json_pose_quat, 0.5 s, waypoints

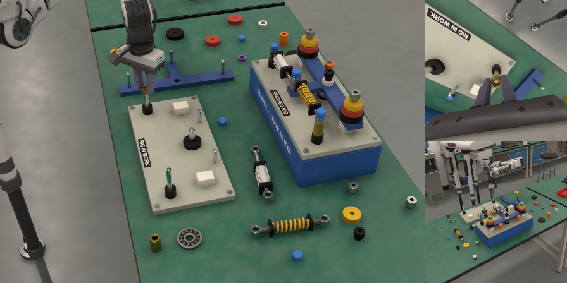R 512 -218 903, 0 0 -100, -50 87 0, 23. Base. Camera 58 -1385 1837, 36 64 -67, 87 -50 -1
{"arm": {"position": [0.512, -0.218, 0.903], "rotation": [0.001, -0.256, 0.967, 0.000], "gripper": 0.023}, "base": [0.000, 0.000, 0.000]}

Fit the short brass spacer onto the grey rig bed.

{"arm": {"position": [0.512, -0.218, 0.895], "rotation": [0.001, -0.256, 0.967, -0.001], "gripper": 0.000}}
